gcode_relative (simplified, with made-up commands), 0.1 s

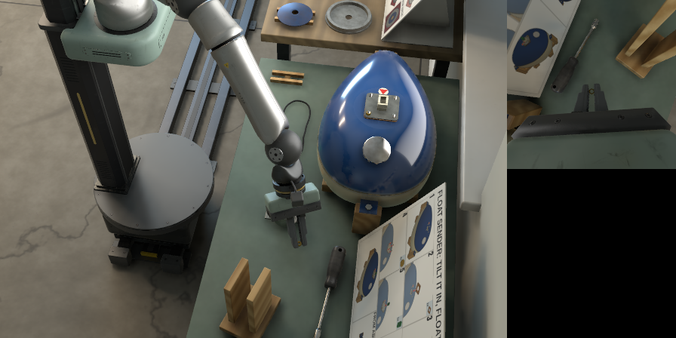R 579 -527 87, 23 -44 -87, -89 -46 0, 9. Camera 680 -1315 1399, -14 59 -80, 98 19 -4

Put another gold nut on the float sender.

G91 G1 X5.1 Y18.7 Z16.1 A0.4 B-0.3 C5.0 S6.4
